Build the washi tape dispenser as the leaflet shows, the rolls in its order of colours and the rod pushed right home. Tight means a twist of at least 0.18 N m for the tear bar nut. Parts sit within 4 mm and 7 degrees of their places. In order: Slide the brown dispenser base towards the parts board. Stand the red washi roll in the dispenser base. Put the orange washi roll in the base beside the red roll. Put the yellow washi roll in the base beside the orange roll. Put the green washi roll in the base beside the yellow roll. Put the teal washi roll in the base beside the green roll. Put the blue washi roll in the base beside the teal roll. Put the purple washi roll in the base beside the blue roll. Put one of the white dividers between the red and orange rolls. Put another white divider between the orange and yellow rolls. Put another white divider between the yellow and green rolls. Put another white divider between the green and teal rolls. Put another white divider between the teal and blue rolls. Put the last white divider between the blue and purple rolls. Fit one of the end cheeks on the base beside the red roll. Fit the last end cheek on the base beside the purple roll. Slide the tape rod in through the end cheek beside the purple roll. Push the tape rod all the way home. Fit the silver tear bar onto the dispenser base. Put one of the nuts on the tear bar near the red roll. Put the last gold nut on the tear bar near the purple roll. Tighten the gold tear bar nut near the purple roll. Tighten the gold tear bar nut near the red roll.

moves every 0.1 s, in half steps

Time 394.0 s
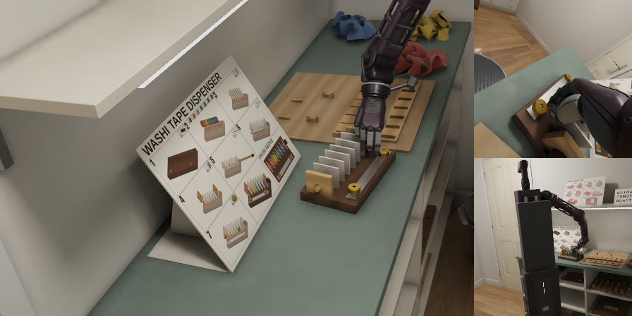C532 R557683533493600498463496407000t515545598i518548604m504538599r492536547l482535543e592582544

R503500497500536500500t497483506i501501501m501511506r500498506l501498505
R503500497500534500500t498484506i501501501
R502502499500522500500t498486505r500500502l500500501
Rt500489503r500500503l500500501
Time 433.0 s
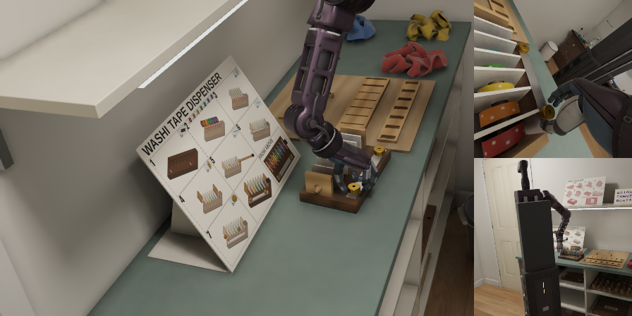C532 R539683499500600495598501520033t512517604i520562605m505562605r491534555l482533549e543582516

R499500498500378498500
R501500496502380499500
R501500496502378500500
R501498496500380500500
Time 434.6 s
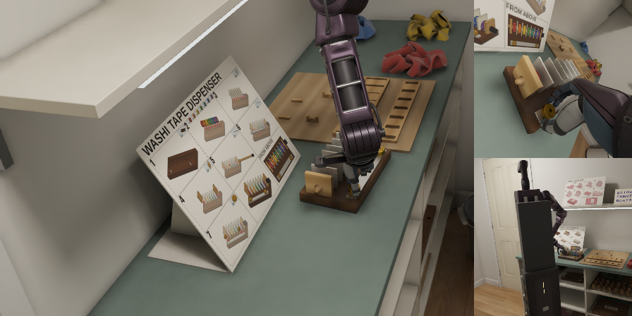C532 R539683499505600500505500600033t512517604i520562605m505562605r491534555l482533550e537582506

R500498498500510500500m500491501
R500498498500512500500t500504500i500495500m500495500
R500500498500512500500t500506500i500494500m500497500
R500500498500522500500t500503499i500499500m500497499
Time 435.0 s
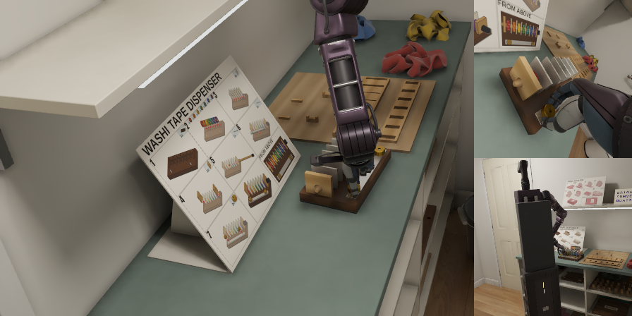C532 R539683499505600499513500599023t512522605i520556606m506557606r491534555l482533550e537582506

R502500499500538500500t501507498i500497499m500494498r500500499l500500499
R502500499500572500500t502512496i499495498m499492497r500500497l500500498
R502498500500602500500i499494498l501500498
R502498500500616500500t501509498m500494498l501501498
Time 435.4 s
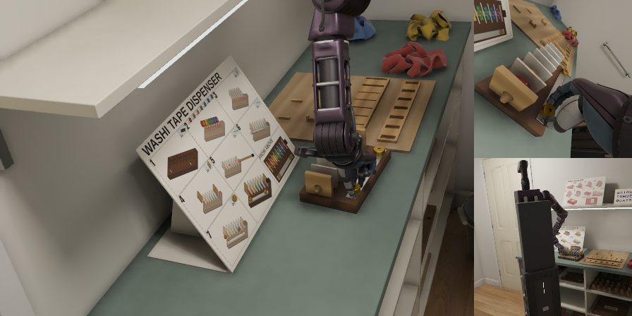C532 R539683499504600497560500580019t513524604i520556605m505555605r491534553l482533548e539582508

R502498500500620500500t501510498r500500498l501501498
R504498501500618500500t501512497m500494498r500500498
R504498499500618500500t502513496i499494498m500493497r500500498l500500498
R504498499500620502500t502515496i499493498m500492497r500500498l500500498
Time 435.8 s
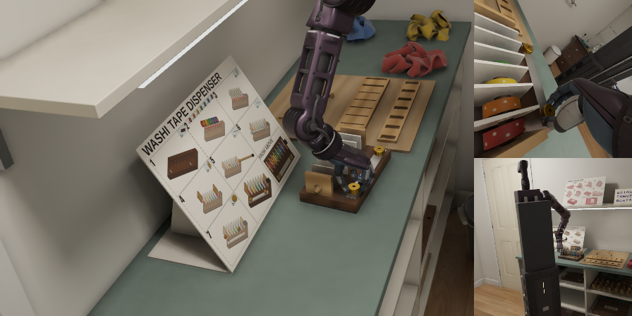C532 R539683499500600496600500503019t512523604i520555605m505555605r492534551l482534546e543583515

R504498499500618502500r500500498
R504498499498618500500r500501498l500500498
R504498499498618500500
R503498497500612502500
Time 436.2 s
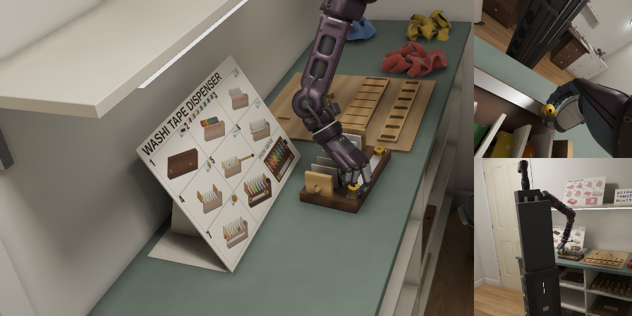C532 R539683499497600497565500424019t512523604i520555605m506555605r492535548l482534544e552581527

R503498497500606502500t503515496r500501499l500501499
R503498497500600500500
R503498497500586500500
R503498497500550500500
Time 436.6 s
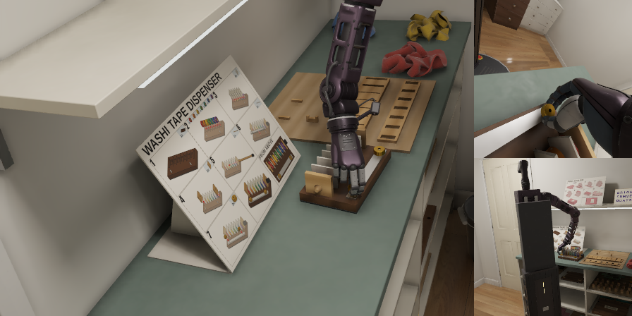C532 R539683499495600501497501400019t512524604i520555605m506555605r492536548l482535543e561579536

R502498499500518500500t502512497i499494499m499493498r500501499
Rt502514496i499493498m499492497
R503498497t502512496m499493497
Rt501507498i499496499m500495498
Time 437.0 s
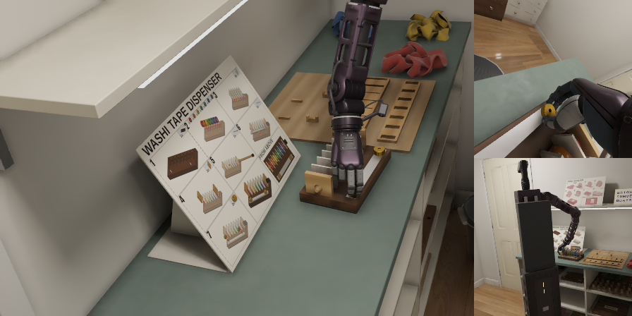C532 R539683499495600501489501401019t513524604i520555605m505555605r492537547l482535543e563579537

R503498497500494500500t500503500i500499500m500499500
R502498499500490500500t500499500i500502500m500501500
R502498499500480500500t500498500i500504500m500503500
R502498499500468500500t500495500i500505500m500505500
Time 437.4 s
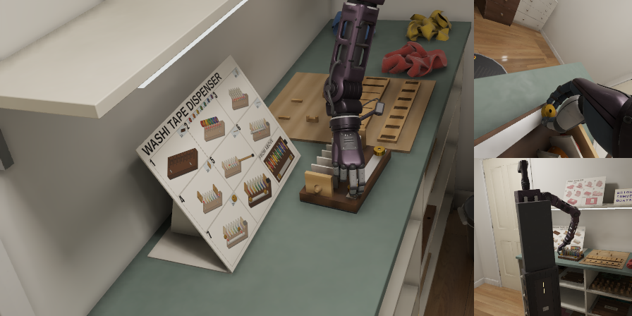C532 R539683499495600500501500400024t512521605i520558605m505557606r492537547l482535543e561579536

R501500496500442500500t500494500m500507500r500500503l500500501
R501500496498416500500t500496500m500504500r500498505l500499505
R501500496500398500500r500498506l500499504
R500500498502390500500r500499503l501498503
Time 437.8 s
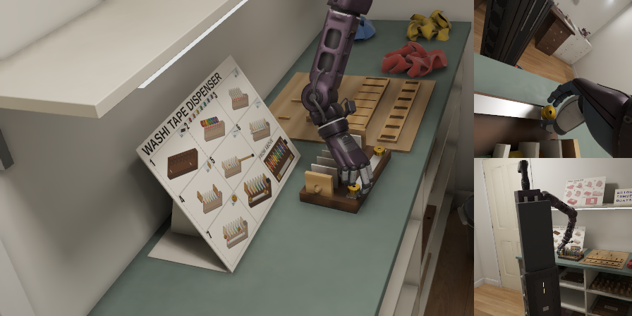C532 R539683499495600497560500420033t512517605i520561605m505562606r492535552l482534547e554580530

R500500498502386499500r500500502l501499503
R500498498500380498500r500500502
R499498498500380498500e457506442
R499500498502380500500l500500501
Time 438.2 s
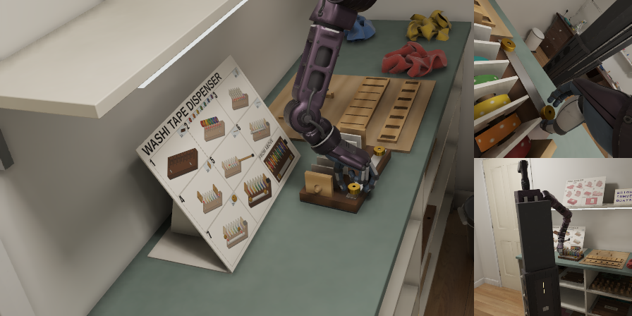C532 R539683499500600495600500496033t512517605i520561605m505562606r492535554l482533549e545583518

R497500497502382500500r500499501l500500501
R499498496500380500500
R501498494500378498500
R501500496500380500500
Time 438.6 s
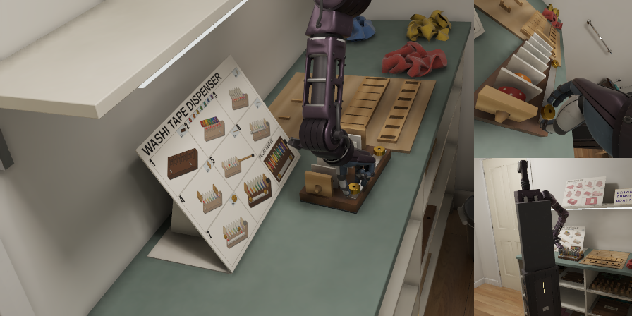C532 R539683499504600497565500576033t512517605i520561605m505562606r492534555l482533550e539582510

R501500496500382500500
R501500494500390500500e489496479
R501500494500432500500
R503500497500476500500
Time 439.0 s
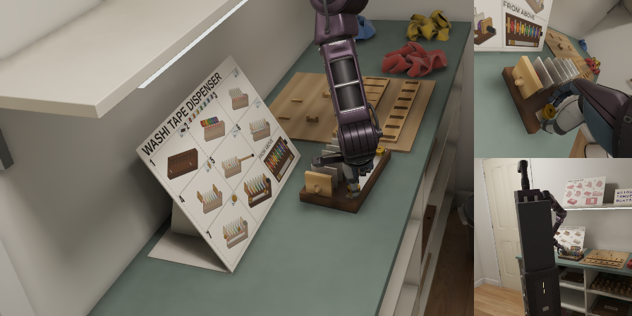C532 R539683499505600500507500600033t512517605i520561605m505562606r492534555l482533550e537581506

R502500499
hold
hold
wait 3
R502500499500504500500t500505500i499495500m500494500
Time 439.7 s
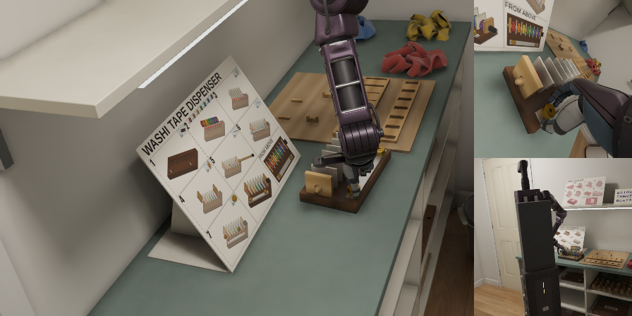C532 R539683499505600500506500600033t512517605i520561605m505562606r492534555l482533550e537582506

R502500500502508500500
R502498500502510500500t500505500i500495500m500494499
R502498499500514500500t500505500i500495500m500495499
R502500499500524500500t500504500i500499500
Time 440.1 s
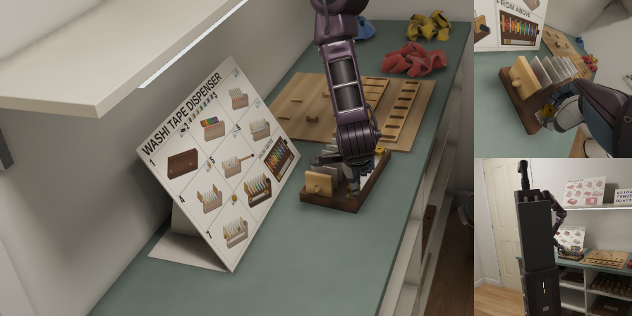C532 R539683499505600500512499599023t512521605i520557606m505556605r492534555l482533550e537582506

R502500499500540500500t501503499i499498499m500498499
R502498499500572502500t502509497i499496498m500497498r500500498l500500499
R502498500500602502500t502512496i499493498m500495498l501500498
R500498502500616500500t502510498i499494499m500496499r500500497
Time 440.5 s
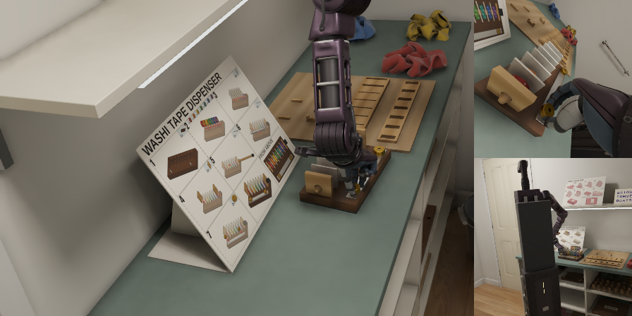C532 R539683499503600497561500579019t511523604i520556605m505554604r492534554l482533549e539582508

R501498502500618500500t503511497i499494499m500496499l501500498
R501498502500620500500t504513496i499493498m500495498r500500498l500500498
R502498500500620500500t504514496r500500498l500500498
R504498501500620502500r500500498l500500498
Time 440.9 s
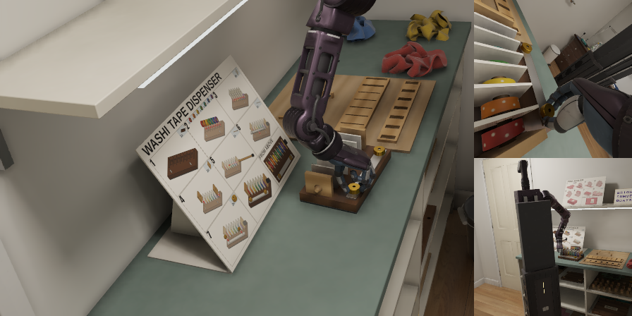C532 R539683498500600495600500502019t511523604i520555605m505553604r492534551l483533546e544583515

R504498501500620502500r500500498
R505498503500620500500m500496499r500500498l500501498
R506498501500620500500
R506498501500616502500
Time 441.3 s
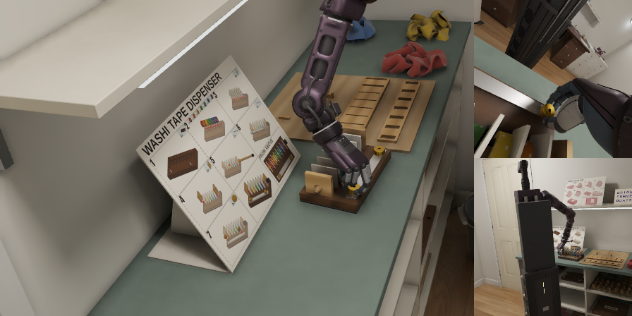C532 R539683499496600497564500423018t511523604i520555605m505553604r492533549l482533544e552581527

R506498500500608502500t505514496r499501499l500501499
R506498500498600500500
R504498499498586500500
R506498500500552500500
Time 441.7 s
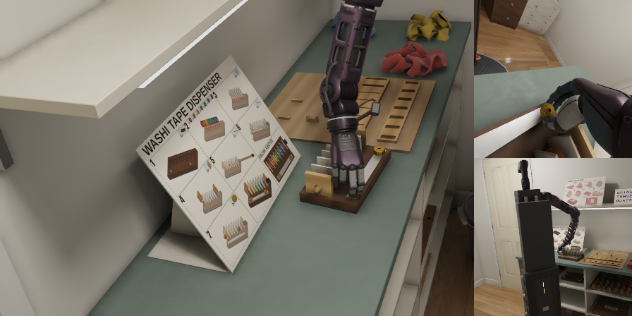C532 R538683499495600500496500400019t512524604i520555605m505553605r491534548l482534543e562579536

R507498498502518500500r500501499l500501499
hold
hold
R505498497500494500500t503510498i499494499m500497499
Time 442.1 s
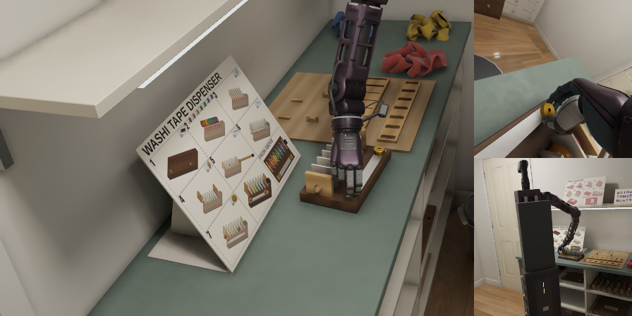C532 R538683499495600501487501401018t512524604i520556605m505554605r491535547l482535543e563579537

R507498498500488500500t501503499i500498499m500499499
R507498498500480500500t500499500i500501500m500501500
R505498497500466500500t500497500i500503500m500503500
R505498497500440500500t500495500i500505500m500505500
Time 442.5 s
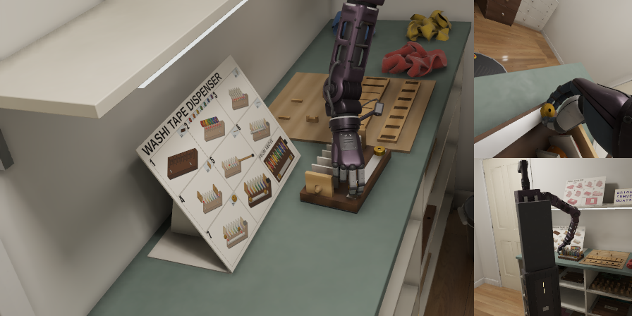C532 R539683499495600500503500400023t512522604i520558605m505556605r491535547l482535543e561579536

R505500497500416500500t500495500i500505500m500507500r500499504l500500502
R502500499500398498500i500502500m500505500r500499503l500498504
R500500498500390498500t501498500r500499506l501497504
R500500498502384499500l501498504
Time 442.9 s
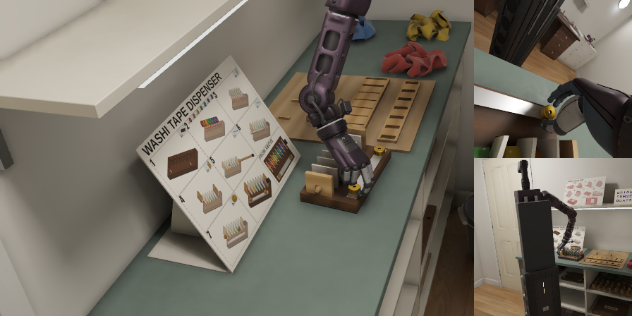C532 R539683499496600496567500426032t512517604i520562605m505562605r492534551l482533546e552581527

R500500498502382499500l500500503e453510441
R499498498502380500500r500500502
R499498498500378500500r500500502l500500502
R499498498500380498500
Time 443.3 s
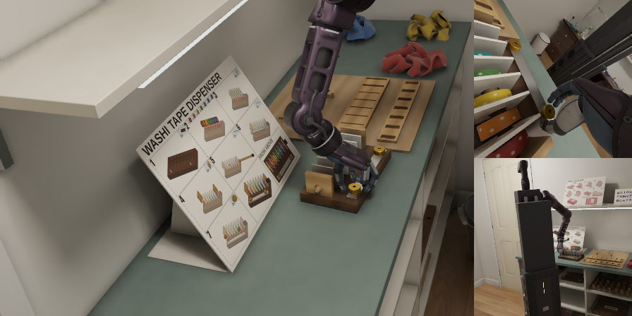C532 R539683499500600495600501505032t513517604i520561605m505562605r492534555l482533549e543582516

R499500498502380499500
R501500496502378500500
R501500494500380500500
R501500496500380498500e484494473
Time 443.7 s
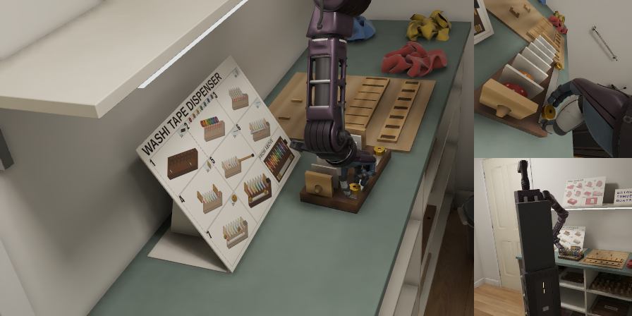C532 R539683499504600497559500581032t513517604i520561605m505562605r492534556l482533550e539582509

R501500496500388500500
R501498496500430500500
R503498497500476500500
R502500499
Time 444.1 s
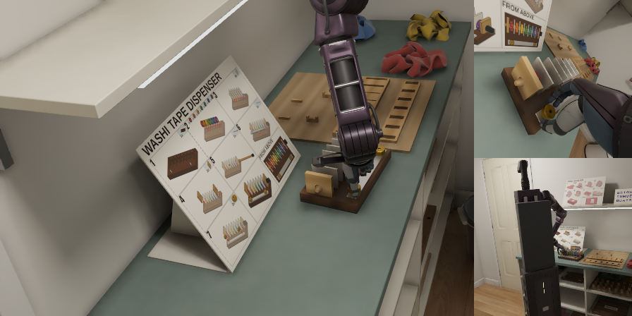C532 R539683499505600500508500600032t513517604i520561605m505562605r492534556l482533550e537581506

hold
hold
hold
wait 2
R503500497500504500500t500504500i500495500m500496500
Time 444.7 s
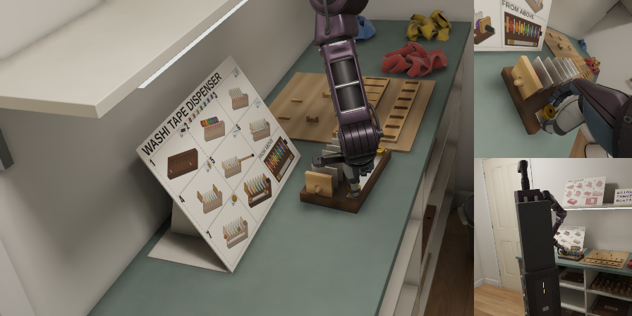C532 R539683499505600500508500600032t513517604i520561605m505562605r492534556l482533550e537582506

R503500497500508500500
R502498499500512500500t500504500i500495500m500496500
R502498500500514500500t500503500m500496500
R502500499500522500500t500503500i499500500m500496500
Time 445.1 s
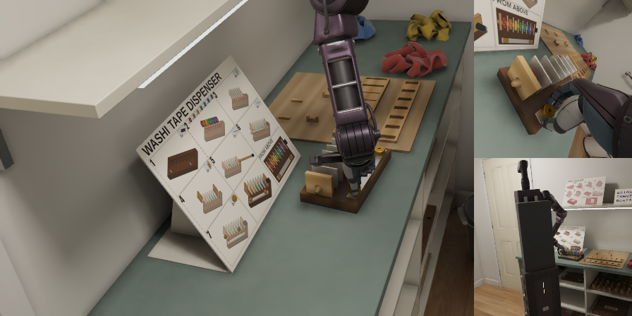C532 R539683499505600499516500599023t513521604i520557606m505557605r492534556l482533550e537582506

R500500498500538500500t500503500m500496500
R500498500500572500500i499497499m500500499
R502498500500604500500t501507498i500492498m500497498r500500498l500500498
R502500500500616500500t501513497i499490498m500495498l501500498
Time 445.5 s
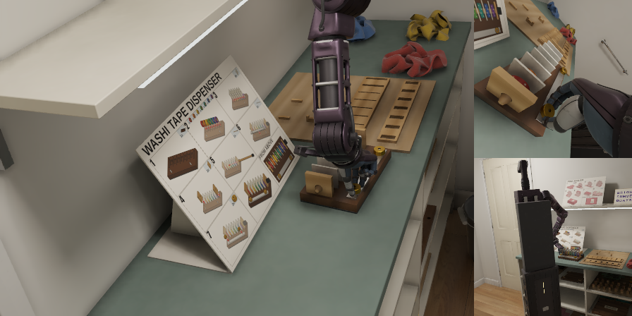C532 R539683499504600497562500578021t512522604i520556605m505555604r492534555l482533550e539582508

R502500500500620500500t502513496i499492498r500500497
R502498500500620500500t503514496i499492498m500495499l501501498
R502500500500620500500t504514496i499491498r500500498
R504500501500618500500r500500498l500500498
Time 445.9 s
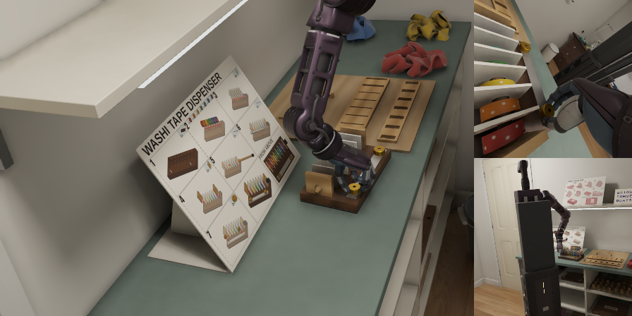C532 R539684499501600495599500511018t511523604i520555605m505554604r492534553l483533547e544583515

R504498501500618502500r500500498l500500498
R504498501500620502500
R504498501500620500500t505515496r500500498l500500498
R504498499500614500500
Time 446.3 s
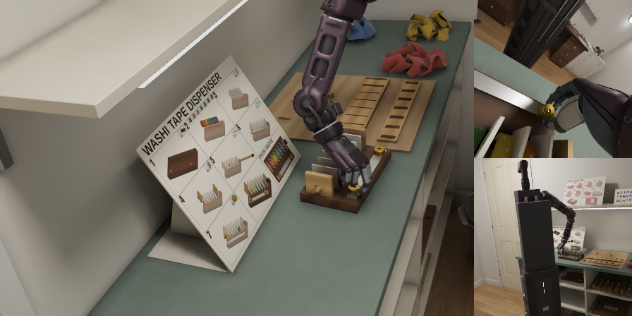C532 R539683499496600497563500422018t511523604i521555606m505553604r492534550l482534545e552581527

R504498499500610500500
R504498499500600500500r500501498l500501499
R507500498500584502500
R507500498500552502500
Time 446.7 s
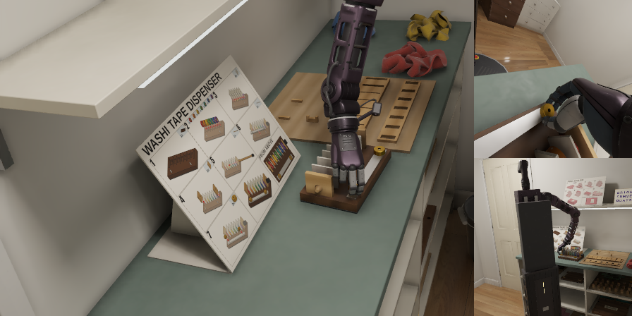C532 R539684499495600500494500400018t512523604i521555606m505553604r492534548l482534544e562579536

R507498498500518500500
hold
Rt506514496r500501499l500501499
Rt504511497i498493498m500497499
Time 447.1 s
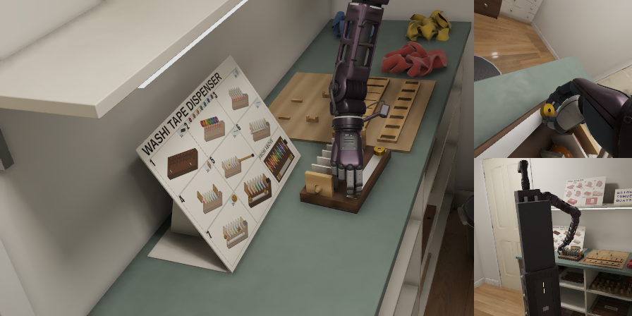C532 R539683499495600501485500401018t512524604i521555606m505553605r492535547l482535543e564579537

R505500497500494500500t501504499i499498499m500499499r499500500l501500500
R507500498500488500500t499499500i500501500m500501500r500499501l500499501
R505498495500480500500t499497500i500503500m500503500
R505500497500468500500t500495500i500505500m500505500
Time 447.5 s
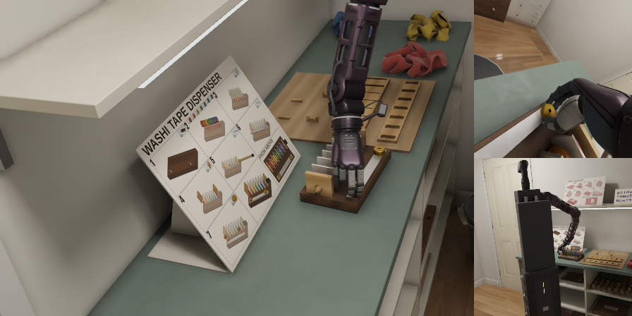C532 R539683499495600500493500400023t511521604i520557606m505556605r492534548l482534543e562579537

R503500497500442500500t501494500i500506500m500507500r500500502l500500501
R503498497500416500500t501496500m500505500r500501504l501499504
R500498498502400499500t501499500i500501499r500500504l501499504
R500500498502392499500
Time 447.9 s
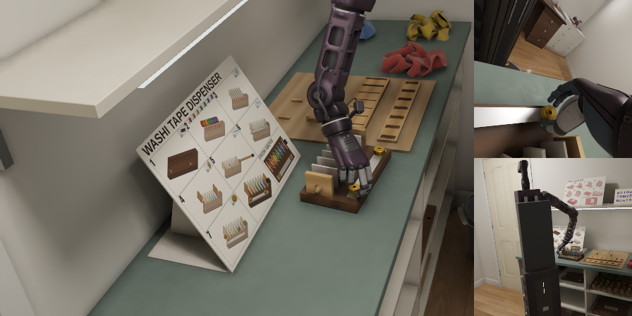C532 R540683499495600497548500412033t512517604i520562605m505562605r492535551l482533547e555580530

R500500498500384500500i500499500r500500502l500500502e449512441
R500500498500380500500r500500502
R499498498502380499500
R499498498502380499500r500500502l500500501
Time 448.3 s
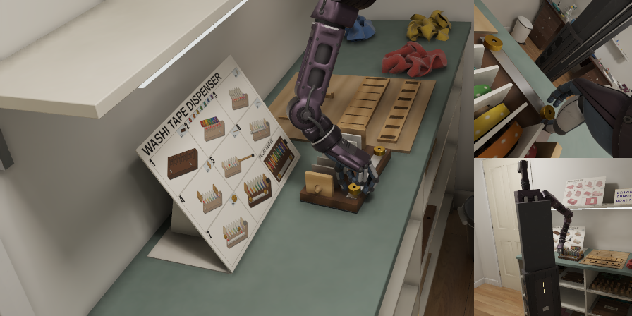C532 R540684499499600495598500480032t512517604i520561605m505562605r492534554l482533549e545582518

R499498498502380500500
R500500498500380500500m501500501
R501500496500378500500l500500501
R501500496500378500500r500499500
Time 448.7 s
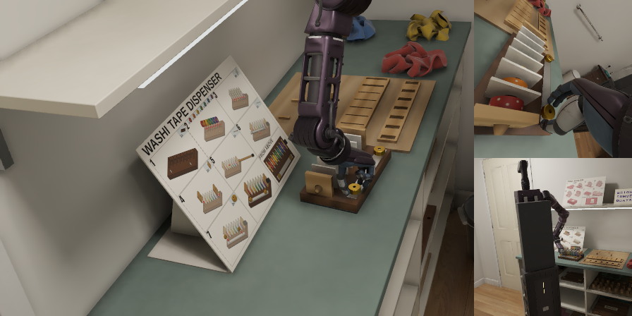C532 R539684499503600496577500564032t512517604i520561605m505562606r492534555l482533549e539582510

R501500496500380500500
R503500497502388500500
R503498495502430500500
R501498496500474500500
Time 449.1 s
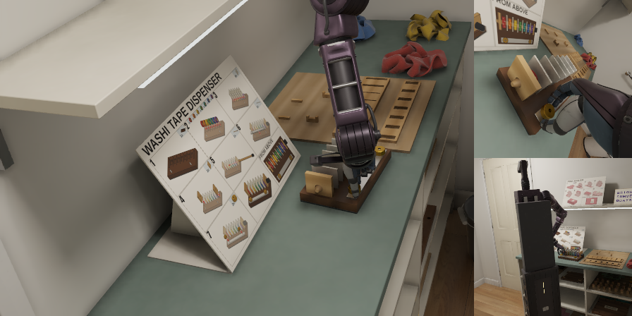C532 R539683499505600500512500599032t512517604i520561605m506562606r492533555l482533550e537582506

R500500498
hold
hold
hold
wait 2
